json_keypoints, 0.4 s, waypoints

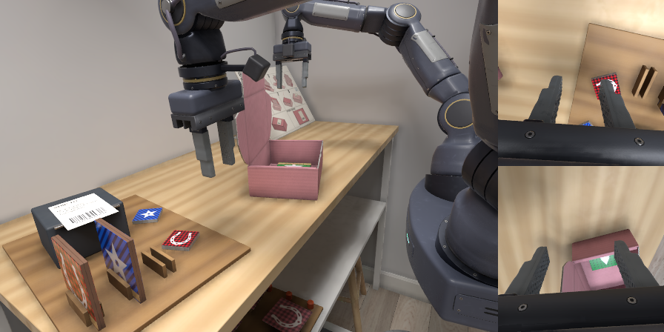R 529 -268 221, -3 20 -98, -100 2 3, 70. L 474 298 151, 0 -9 -100, 18 98 -9, 40. Base. Camera 227 693 303, 42 -85 -33, -91 -42 -6
{"right": {"points": [532.8, -292.8, 338.6, 574.3, -269.2, 219.6, 484.0, -267.8, 222.7]}, "left": {"points": [474.7, 309.3, 270.4, 479.8, 327.3, 148.2, 469.0, 268.6, 153.8]}, "base": [0.0, 0.0, 0.000]}

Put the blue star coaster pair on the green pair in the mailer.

{"right": {"points": [532.6, -292.2, 338.9, 574.0, -268.6, 219.9, 483.8, -267.2, 223.1]}, "left": {"points": [548.5, 447.2, 262.5, 555.9, 476.6, 142.6, 540.3, 418.8, 142.5]}}
